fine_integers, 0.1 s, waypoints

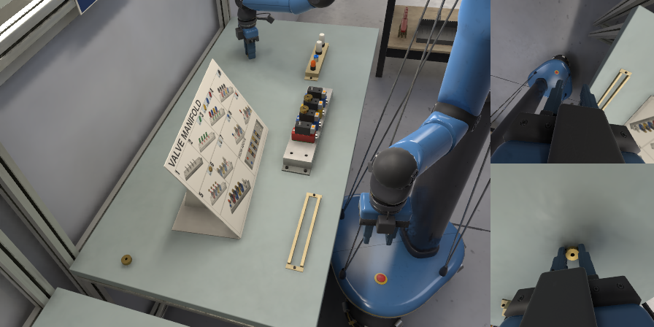R 444 -574 15, 0 0 -100, 21 -98 0, 25. L 284 393 140, 0 0 -100, 97 -26 0, 36. Base. Camera 564 875 953, -2 -68 -73, -99 12 -9
44374,-57441,1508,-31222,-3349,9,2480,28430,39312,14006,-24883,-19169,47,3592,0,0,0

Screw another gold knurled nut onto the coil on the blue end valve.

44204,-57058,3147,-31249,-3245,-16,0,28436,39372,13911,-24884,-19170,45,3592,0,-4,0
